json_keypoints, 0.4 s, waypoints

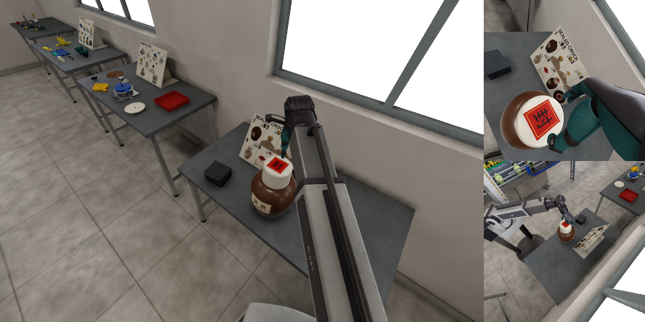R 628 287 398, -30 -5 -95, 94 14 -30, 74, tips 15 3 122, 23 92 122, 6 92 123, -8 31 78, -18 32 70. Base. Head 24 47. Camera 27 205 958, 62 28 -73, 41 -91 0
{"arm": {"points": [663.4, 292.7, 512.5, 583.2, 280.2, 412.4, 671.9, 293.8, 383.9], "thumb": [14.5, 2.8, 122.1], "index": [23.4, 91.8, 122.4], "middle": [6.2, 92.1, 123.0], "ring": [-8.3, 31.5, 78.3], "little": [-18.1, 32.2, 70.2]}, "base": [0.0, 0.0, 0.000], "head": [0.419, 0.821]}

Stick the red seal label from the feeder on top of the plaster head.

{"arm": {"points": [590.5, 256.9, 564.4, 517.1, 245.3, 454.5, 627.6, 262.1, 437.1], "thumb": [15.5, -10.3, 122.2], "index": [23.4, 103.9, 119.7], "middle": [6.2, 104.8, 123.0], "ring": [-8.3, 31.4, 78.1], "little": [-17.9, 32.8, 70.6]}, "base": [0.0, -0.1, 0.000], "head": [0.417, 0.821]}
